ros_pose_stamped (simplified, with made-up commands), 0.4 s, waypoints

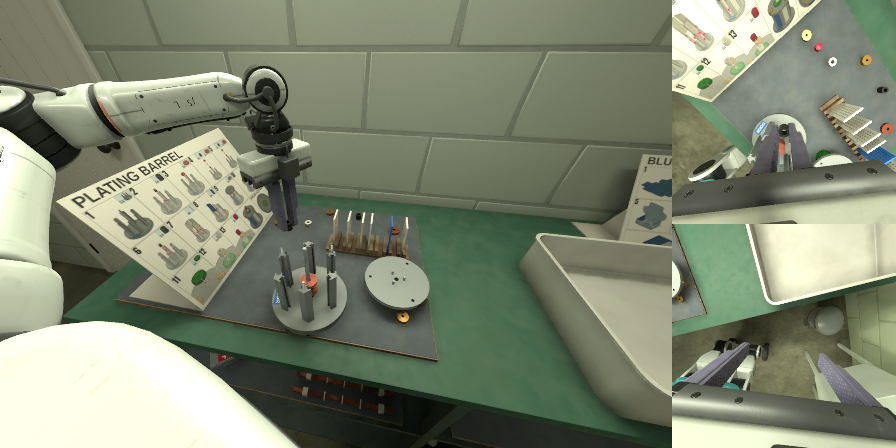R 383 -348 289, 0 0 -100, 0 -100 0, 128. L 423 351 184, 1 1 -100, 98 -18 1, 18. Head 32 38. Camera 143 46 490, 67 42 -62, 53 -85 0
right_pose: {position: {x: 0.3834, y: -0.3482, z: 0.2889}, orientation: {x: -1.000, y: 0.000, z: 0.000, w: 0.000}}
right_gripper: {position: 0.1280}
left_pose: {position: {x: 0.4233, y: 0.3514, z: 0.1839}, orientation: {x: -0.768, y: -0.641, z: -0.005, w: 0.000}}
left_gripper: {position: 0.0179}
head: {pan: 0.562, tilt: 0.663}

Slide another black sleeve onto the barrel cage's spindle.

right_pose: {position: {x: 0.3835, y: -0.3482, z: 0.2892}, orientation: {x: -1.000, y: 0.001, z: 0.000, w: 0.000}}
left_pose: {position: {x: 0.3815, y: 0.2737, z: 0.2168}, orientation: {x: -0.768, y: -0.641, z: -0.001, w: 0.000}}
left_gripper: {position: 0.0120}
